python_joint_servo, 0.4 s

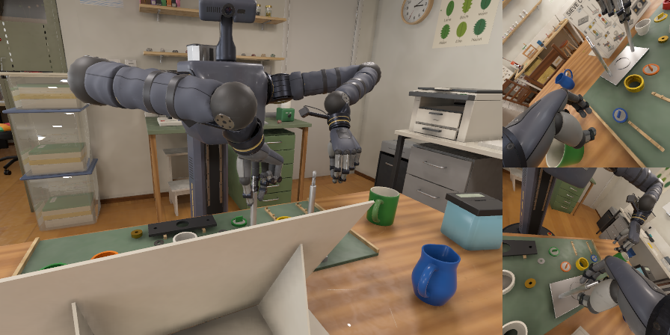R joints 98 43 -103 79 135 -82 -90, 525 -192 170, 1 1 -100, -50 87 0, 17, tips 14 31 124, 23 63 125, 7 63 125, -10 40 66, -22 39 60. L joints 108 52 -116 127 59 -49 58, 470 127 142, 0 -1 -100, -86 51 0, 27, tips 15 -26 124, 23 -68 125, 7 -68 125, -10 -40 66, -21 -39 60. Torso joints 593. Base. Camera 977 -500 411, -79 53 -31, 55 84 2
right.servo_j([1.710, 0.752, -1.789, 1.374, 2.349, -1.433, -1.572])
right.gripper.move(0.017)
right.move_thumb(0.014, 0.031, 0.124)
right.move_index(0.023, 0.063, 0.125)
right.move_middle(0.007, 0.063, 0.125)
right.move_ring(-0.010, 0.040, 0.066)
right.move_little(-0.022, 0.039, 0.060)
left.servo_j([1.877, 0.907, -2.019, 2.224, 1.038, -0.863, 1.012])
left.gripper.move(0.027)
left.move_thumb(0.015, -0.026, 0.124)
left.move_index(0.023, -0.068, 0.125)
left.move_middle(0.007, -0.068, 0.125)
left.move_ring(-0.010, -0.040, 0.066)
left.move_little(-0.021, -0.039, 0.060)
torso.move(0.593)
base.move(0.000, 0.000, 0.000)

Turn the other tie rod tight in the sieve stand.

right.servo_j([1.686, 0.492, -1.777, 1.148, 2.206, -1.909, -2.261])
right.move_thumb(0.015, 0.031, 0.124)
right.move_middle(0.006, 0.062, 0.125)
right.move_little(-0.021, 0.039, 0.060)
left.servo_j([1.880, 0.907, -2.018, 2.224, 1.043, -0.864, 1.010])
left.move_index(0.024, -0.069, 0.125)
left.move_little(-0.021, -0.039, 0.059)
torso.move(0.592)
